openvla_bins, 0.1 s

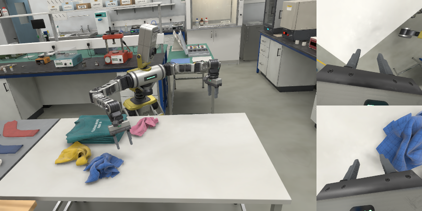R -178 207 1213, 27 96 11, -92 29 -27, 60. L 361 -70 1515, 8 90 42, -49 -33 80, 50. Base. Camera 1571, -8 -90 -42

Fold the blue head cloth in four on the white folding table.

124 126 125 129 134 134 139 128 128 128 128 128 128 115 128 128 128
